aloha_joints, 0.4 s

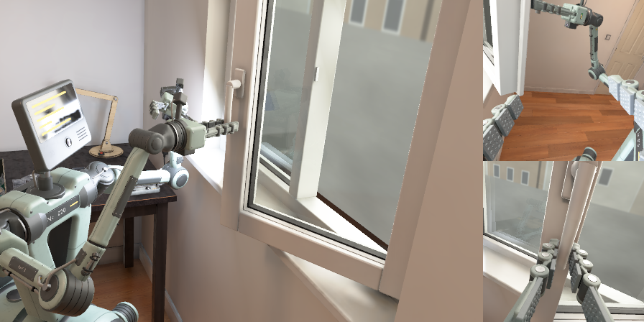R joints 95 24 -38 92 -90 56 6, 562 69 1348, 39 92 -3, 92 -39 1, 16. L joints 51 64 29 120 -53 84 33, 334 249 1258, 50 -86 -14, -75 -50 44, 116. Torso joints 279. Camera 964 -1044 1722, -29 89 -36, 94 34 8
[0.888, 1.122, 0.502, 2.099, -0.932, 1.465, 0.580, 1.00, 1.656, 0.416, -0.661, 1.612, -1.576, 0.978, 0.104, 0.14, 0.279]

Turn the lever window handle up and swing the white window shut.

[0.888, 1.122, 0.492, 2.099, -0.936, 1.461, 0.577, 1.00, 1.636, 0.407, -0.650, 1.517, -1.574, 0.938, -0.253, 0.00, 0.280]
